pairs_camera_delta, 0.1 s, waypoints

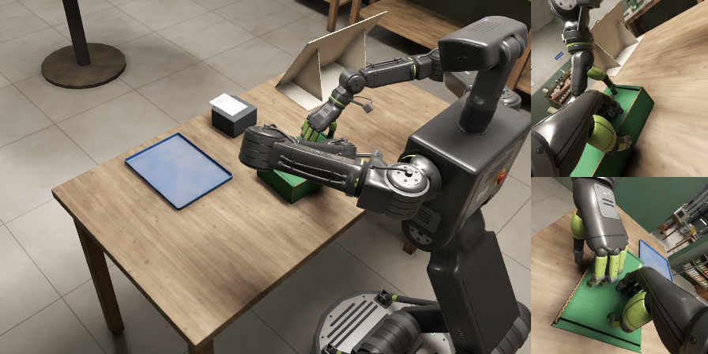R 173 -104 1619, -6 72 70, -83 36 -43, 45, tips 15 17 124, 21 76 126, 4 77 125, -13 77 122, -28 79 109. L 202 -36 1563, -7 55 83, 5 83 -55, 45, tips 15 -17 125, 21 -77 126, 4 -77 125, -13 -77 122, -28 -79 109. Base. Camera 1921, 5 -72 -69

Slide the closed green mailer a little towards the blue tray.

R: position x=+0 y=+1 z=+1 rotation rx=+0.2 ry=+0.1 rz=+0.0 grip=+1 thumb thumb_x=+0 thumb_y=+0 thumb_z=+0 index index_x=+0 index_y=+0 index_z=+0 middle middle_x=+0 middle_y=+0 middle_z=+0 little little_x=+0 little_y=+0 little_z=+0 | L: position x=+0 y=+7 z=+5 rotation rx=-0.6 ry=+0.2 rz=-0.3 grip=-1 thumb thumb_x=+0 thumb_y=+0 thumb_z=+0 index index_x=+0 index_y=+0 index_z=+0 middle middle_x=+0 middle_y=+3 middle_z=+1 ring ring_x=+0 ring_y=-1 ring_z=+0 little little_x=+0 little_y=+0 little_z=+0 | base forward=+0 left=+0 turn_left=+0.0
